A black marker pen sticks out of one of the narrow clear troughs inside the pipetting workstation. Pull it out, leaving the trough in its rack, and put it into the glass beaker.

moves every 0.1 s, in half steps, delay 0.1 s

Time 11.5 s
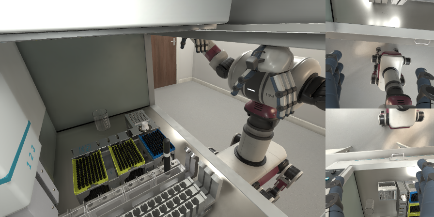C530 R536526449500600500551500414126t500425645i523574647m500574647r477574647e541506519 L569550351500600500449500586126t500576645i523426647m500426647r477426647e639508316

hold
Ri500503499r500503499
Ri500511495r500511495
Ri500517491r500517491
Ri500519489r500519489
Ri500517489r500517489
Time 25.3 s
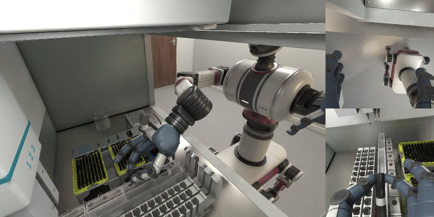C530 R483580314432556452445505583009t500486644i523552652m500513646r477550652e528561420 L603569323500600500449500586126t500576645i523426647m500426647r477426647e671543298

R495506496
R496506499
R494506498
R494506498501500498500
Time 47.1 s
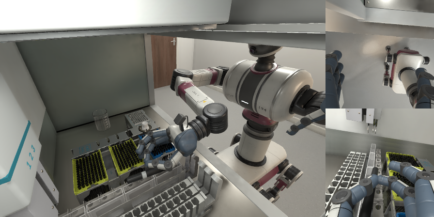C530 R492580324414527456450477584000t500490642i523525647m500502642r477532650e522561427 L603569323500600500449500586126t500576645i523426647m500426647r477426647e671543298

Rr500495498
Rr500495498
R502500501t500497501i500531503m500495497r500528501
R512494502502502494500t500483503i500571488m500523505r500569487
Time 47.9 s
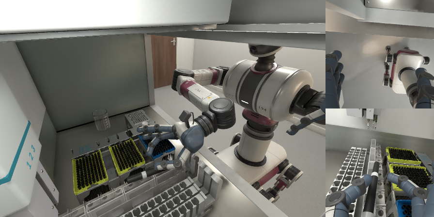C530 R497579325416536460451478584029t500476645i523594636m500523646r477593636e523560425 L603569323500600500449500586126t500576645i523426647m500426647r477426647e671543298

R522496504506510477500t500499500m500501500
R520500503506510477500i500506495
R520500503508510477500t500501500m500499500
R521502501507510479500
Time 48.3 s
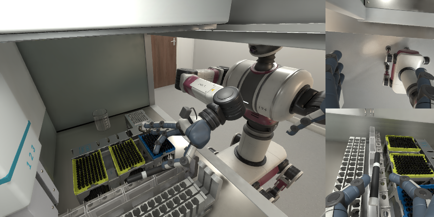C530 R501579326421552468453482587033t500474645i523602629m500524646r477602630e527558422 L603570323500600500449500586126t500576645i523426647m500426647r477426647e671543298

R519504500507510479500
R516510502508510477500
R516514502507510479500
R515522501506508483500
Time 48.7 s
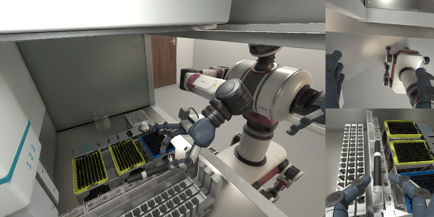C530 R506581327428566477457484589031t500475645i523603629m500523646r477602629e532556418 L603570323500600500449500586126t500576645i523426647m500426647r477426647e671543298

R511526500504506489500e511516487
R506526502502504494500e503518492
R502522501e499514497
R500512500
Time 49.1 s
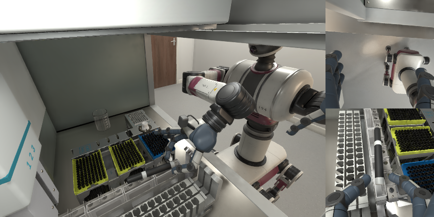C530 R508586327432571482460485590031t500475645i523603629m500523646r477602629e534559415 L603570323500600500449500586126t500576645i523426647m500426647r477426647e671543298

hold
hold
Rt500505500m500496500
hold
Rm500495500
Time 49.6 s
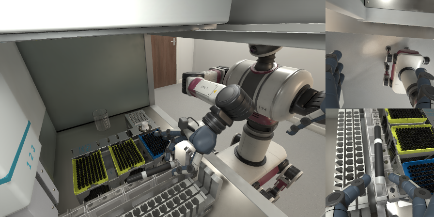C530 R508587327432571482460485590030t500476645i523603629m500523646r477602629e534560415 L603570323500600500449500586126t500576645i523426647m500426647r477426647e671543298

Rt500505500m500495500
Rt500504500m500496500
Rt500504500m500495500
Rt500504500m500495500
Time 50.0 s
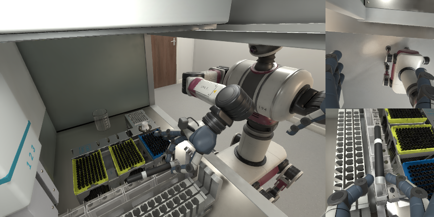C530 R508587327432571482460485590019t500481645i523603629m500517646r477602629e534560415 L603570323500600500449500586126t500576645i523426647m500426647r477426647e671543298

Rt500504500
Rt500502500m500497499
Rt500506498i500496503m500490496r500498502
Rt500510495i500494505m500484492r500494505
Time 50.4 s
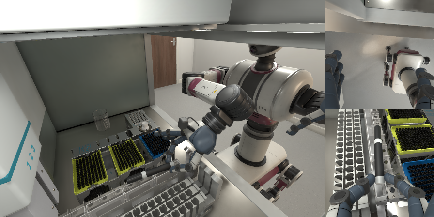C530 R508587327432571482460485590014t500483645i523603629m500515647r477602629e534560415 L603570323500600500449500586126t500576645i523426647m500426647r477426647e671543298

Rt500511495i500494505m500483492r500492506
Rt500512495i500494505m500483493r500493506
Ri500494505r500494505
Ri500493505r500493504
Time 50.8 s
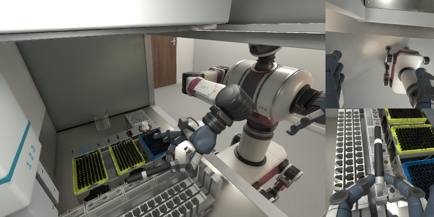C530 R508587327432571482460485590012t500484644i523596635m500513646r477595636e534560415 L603570323500600500449500586126t500576645i523426647m500426647r477426647e671543298

Ri500493504
Ri500493504
R500494500i500493504
R500482500497500501500i500493504
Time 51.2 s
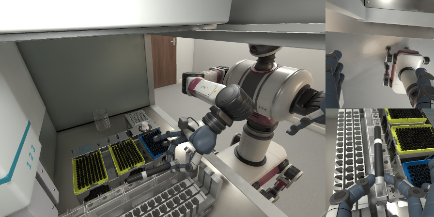C530 R508587327432571482460485590012t500484644i523587640m500514646r477584643e534560415 L603570323500600500449500586126t500576645i523426647m500426647r477426647e671543298

R500472500494498504500i500493504
R497468501491498507500
R495470502491500507500
R496476501492500506500
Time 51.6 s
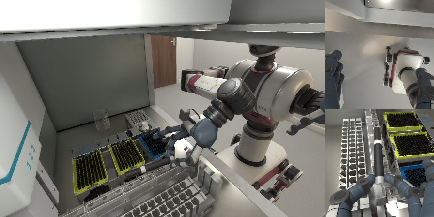C530 R507581327430568478460488591012t500484644i523580644m500514646r477584643e533557416 L603569323500600500449500586126t500576645i523426647m500426647r477426647e671543298

R497484501
hold
hold
hold
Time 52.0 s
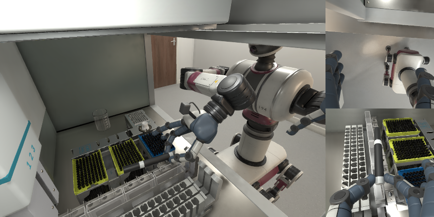C530 R507578327429566476460490591012t500484644i523580645m500514646r477584643e532556418 L603570323500600500449500586126t500576645i523426647m500426647r477426647e671543298

R484492509505494504500
R467482520511488510500e477494524
R452474534520480516500e466490537
R440472542527476520500e462482546
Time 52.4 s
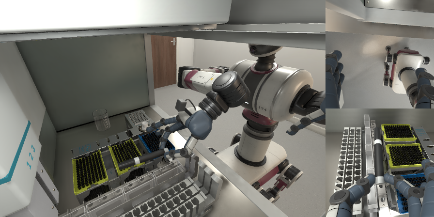C530 R502576330427564475455482587012t500484644i523580645m500514646r477584643e529555420 L603570324500600500449500586126t500576645i523426647m500426647r477426647e671543298

R429472549536476525500e466478547
R428474553544478531500
R431480552549482530500
R434484549551484529500
